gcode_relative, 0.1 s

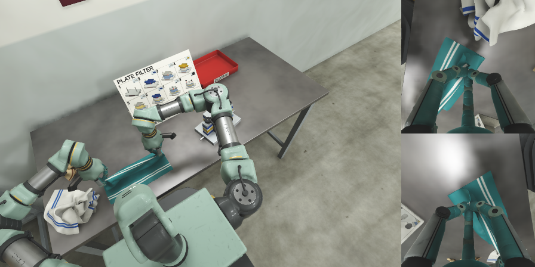R 472 -102 86, 1 0 -100, -51 86 0, 1, tips 0 -6 147, 7 7 146, -8 6 146. L 476 160 87, 0 0 -100, 49 87 0, 0, tips 0 5 146, 9 -2 143, -6 -3 145. Base. Camera -62 -46 913, 50 -27 -82, -54 -84 -5

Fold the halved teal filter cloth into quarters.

T1 G91 G1 X-4.7 Y0.2 Z-6.8 A0.0 B0.0 C0.0 S44.5
T2 G91 G1 X-4.8 Y0.1 Z-6.6 A0.0 B0.0 C0.0 S38.6
